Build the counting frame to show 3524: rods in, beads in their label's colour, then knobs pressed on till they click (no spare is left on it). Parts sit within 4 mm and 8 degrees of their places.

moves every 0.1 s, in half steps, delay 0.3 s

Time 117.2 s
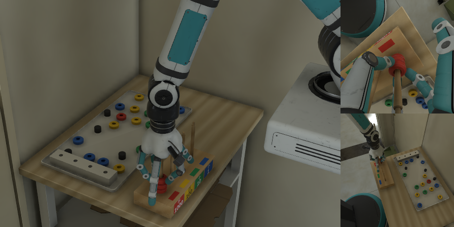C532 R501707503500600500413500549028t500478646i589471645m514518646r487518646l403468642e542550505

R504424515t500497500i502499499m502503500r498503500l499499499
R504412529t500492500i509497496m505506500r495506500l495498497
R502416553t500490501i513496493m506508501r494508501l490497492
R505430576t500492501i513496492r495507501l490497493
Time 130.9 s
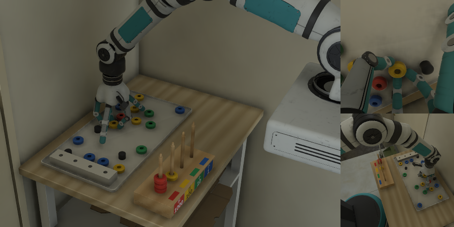C532 R463721587500600500413500549027t500479646i606465635m513519646r488518646l394465635e529588549

R548446426i497501502m494491496r506492496l503501502
R550448427m495491496r505493496
R550450425t500511494i497501502m494490495r506492495
R550450425t500513494m493489494r507490495
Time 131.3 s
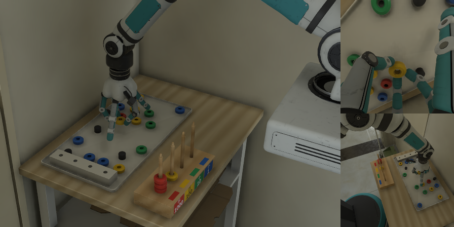C532 R470712576499600500413499549028t500479646i600467640m513519646r487518646l402468641e533575543

R550450425t500514493m492488493r508489494
R550452425
R550454423
R550454423t500515492
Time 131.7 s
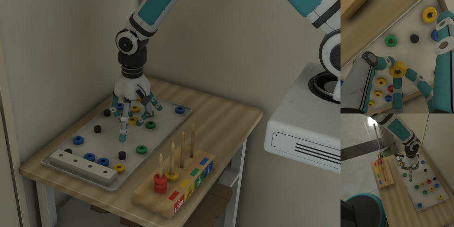C532 R480701559499600500413499549027t500479646i597468642m513519646r488518646l404469642e540559534

R552454423
R552454423
R552456423
R550460425
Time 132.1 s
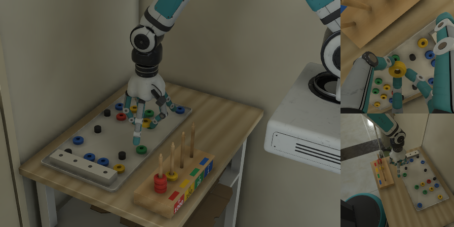C532 R492690540499600501413499549027t500479646i596468642m513518646r488517646l404468642e552544521

R547464428
R542474440
R531486454
R518494476t500512494m494489495r506492495
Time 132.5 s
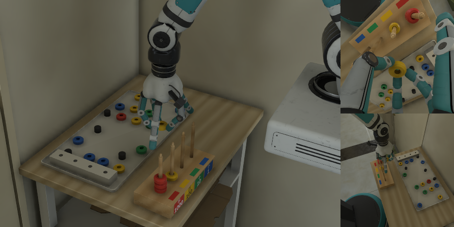C532 R502682525499600501413499549027t500479646i596468642m513518646r488517646l404468642e562537514

Rt500510495m495491496r505494496
hold
hold
R502516502r505493496
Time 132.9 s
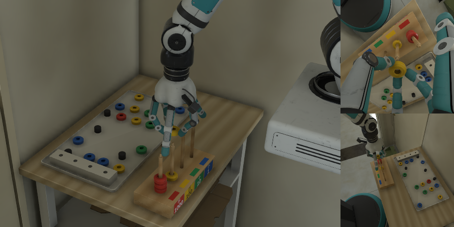C532 R508678515500600500413499549027t500479646i596468642m513518646r488517646l404468642e569533510

R500534502
R500542502
R500544502
R502552502
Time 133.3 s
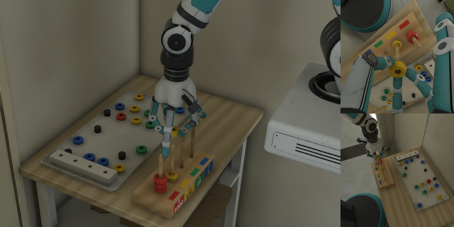C532 R508680515500600500413500549028t500479646i596468642m513518646r488518646l403468642e567534510

R504564503
R504576501
R502582500m494490495
R502570500t500512494m493489494r506491496
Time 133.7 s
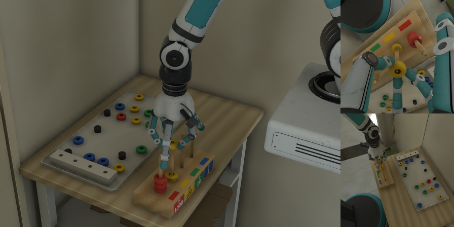C532 R508690515500600500413500549028t500479646i596468642m513518646r488518646l403468642e558539511

R502548500t500514493m492488493r507490495
R504522501t500515492m492487492r508490494
Rt500512494m493489494r506492495
R502498500t500510495m495491495r505494496
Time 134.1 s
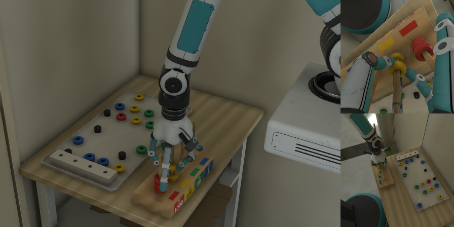C532 R508708515500600500413500549027t500479646i596468642m513518646r488518646l403468642e542551512

hold
Rt500508496m496493496r504495497
Rt500503499m498498499r501498499l499500500
R502500500t500499500m499500500r499500500
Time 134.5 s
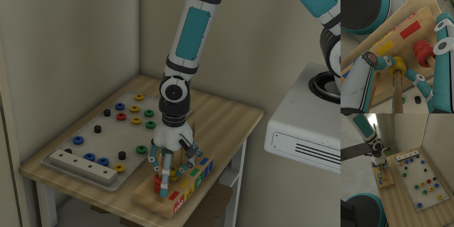C532 R508710515500600500413500549028t500479646i596468642m514518646r488518646l403468642e541551512

Rm500501500
R502496500m501500500r500501500
R504474503t500500499m501501500r500501500l501500501
R504448503t500497500i501500499m502502500r498503500l500500501
R503422505t500492500i506498496m504505500r496506500l494498496
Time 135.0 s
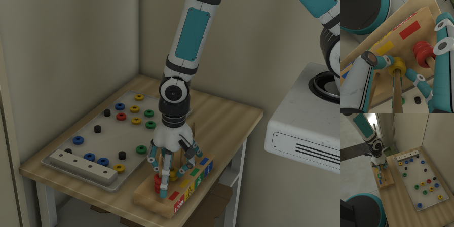C532 R508710515500600500413500549030t500477647i596468642m514519647r487518646l403468642e541551512

R500406512t500490500i510497493m506508500r494508500l490497492
R495408534t500492500i511497492r495507500l492497494
R489420559i509498493
R481440582i508498493r498502500l491497492
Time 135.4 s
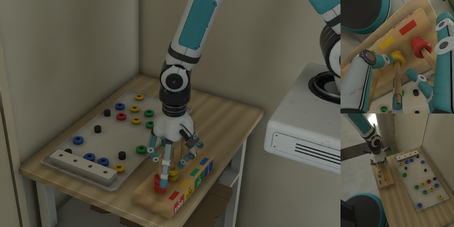C532 R508700516499600500413500549037t500473646i597468641m516522647r485521646l402468641e549544512

R477460596
R476478602l493498494
R476488604500498500500i502499498l494498494
R478498604502494500500l496499496
